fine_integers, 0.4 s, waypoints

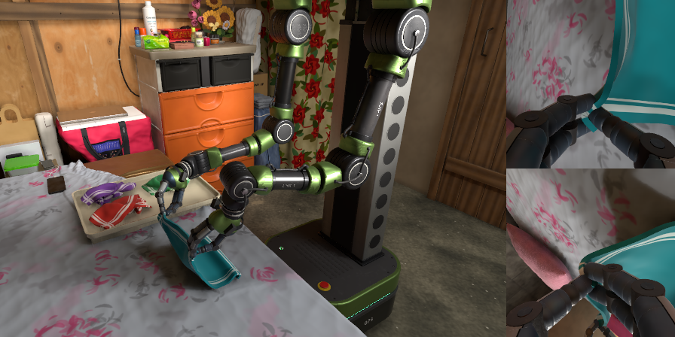R 635 -116 613, 58 58 -58, -71 0 -71, 0, tips 0 -5 145, 12 2 147, -12 4 147. L 634 121 613, 68 -26 -68, -71 0 -71, 0, tips 0 6 145, 12 -4 147, -12 -2 147. Base. Camera 900 842 1192, -48 -77 -41, -85 53 0
63534,-11599,61297,-17421,13333,-1504,0,0,-518,14512,1152,244,14696,-1151,414,14729,63429,12098,61316,-17309,19231,-9952,0,0,551,14490,1151,-364,14701,-1152,-207,14695,0,0,0

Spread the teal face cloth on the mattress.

67686,-11600,60699,-17428,13353,-1488,0,0,2259,12749,1152,-2137,13386,-1152,-2017,13380,67595,12214,60739,-17319,19247,-9939,0,0,-2129,12826,1151,1955,13405,-1151,2084,13336,3,-1,-1
